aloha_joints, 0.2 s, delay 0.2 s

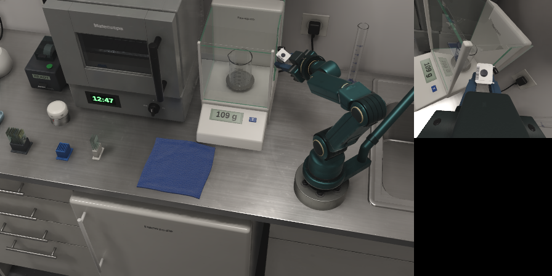R joints 5 -29 147 -13 3 -14, 287 -70 231, 85 -9 -52, 14 -91 39, 24. Camera -591 707 1299, 55 -32 -77, -54 -84 -3
[0.094, -0.513, 2.574, -0.219, 0.059, -0.248, 0.30]

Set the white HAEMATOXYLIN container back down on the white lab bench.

[0.090, -0.539, 2.544, -0.112, 0.164, -0.383, 0.24]
